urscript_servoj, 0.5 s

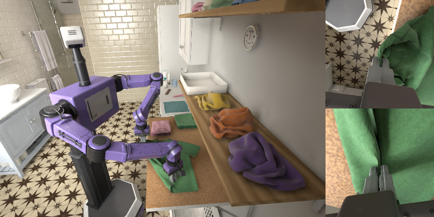R joints 75 12 86 52 -70 -91 -80, 611 -88 883, 0 0 -100, 53 85 0, 7. L joints 94 35 65 125 56 82 3, 347 77 930, 0 0 -100, 90 43 0, 4. Torso joints 838. Base. Camera 815 -671 1647, -35 81 -47, 93 38 -3
servoj([1.3127, 0.2120, 1.5058, 0.9057, -1.2296, -1.5806, -1.3922]) # right
rq_move(236) # right
servoj([1.6451, 0.6068, 1.1352, 2.1776, 0.9744, 1.4386, 0.0568]) # left
rq_move(245) # left
set_torso([0.838])
set_base([0.000, 0.000, 0.0000])

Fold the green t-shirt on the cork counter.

servoj([1.3408, 0.2521, 1.4985, 0.9784, -1.2170, -1.5978, -1.3452]) # right
rq_move(245) # right
servoj([1.6441, 0.6109, 1.1332, 2.1731, 0.9767, 1.4354, 0.0494]) # left
rq_move(255) # left
